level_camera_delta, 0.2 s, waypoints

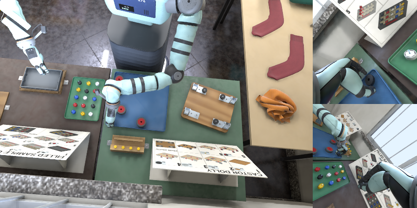R -420 847 430, 6 98 -16, 37 -17 -91, 0, tips 12 34 104, 18 42 105, 4 41 105. L -157 1043 265, 0 100 1, 8 -1 100, 23, tips 13 -14 104, 13 -65 105, 5 -36 62. Base. Camera 1065, 6 94 32, 100 -6 0

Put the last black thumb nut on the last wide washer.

R500500500500501500500t500504499i500497499m500499500 L501503500500500500495t499494500i499499500m500500500 B500500500
